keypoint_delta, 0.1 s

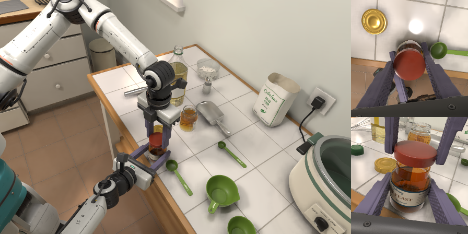R -9 691 494, 51 30 81, 85 0 -53, 64. L -13 620 487, 0 100 1, 76 0 -65, 57. Camera 721, 5 72 69, 100 -7 0

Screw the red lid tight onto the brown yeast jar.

R500500500509500495492500505 L500510501493500506508500493
